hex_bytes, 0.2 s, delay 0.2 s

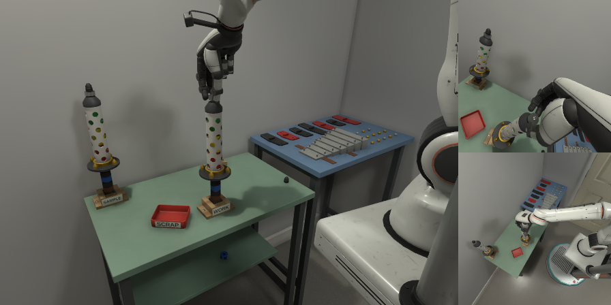R -47 213 849, 1 100 1, -39 -1 92, 27, tips 20 42 176, 34 92 178, 8 89 177, -13 61 80, -32 59 72. Base. Camera 1330, 0 42 91, 100 0 0

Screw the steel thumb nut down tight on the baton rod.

7FA7FE7FD7F98065DACCE800800800800800800800800800800800800800800800800800800
